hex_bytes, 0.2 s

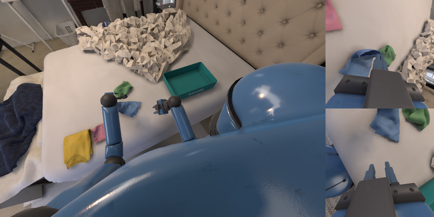R -53 701 366, -53 82 21, -16 -34 93, 31. L -362 638 410, -40 76 51, -9 -58 81, 1. Base. Camera 809, 0 88 48, 100 0 0

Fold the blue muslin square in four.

8367E183780C7AA7A7AB987C7B78C88307CC7A5FFF800800800
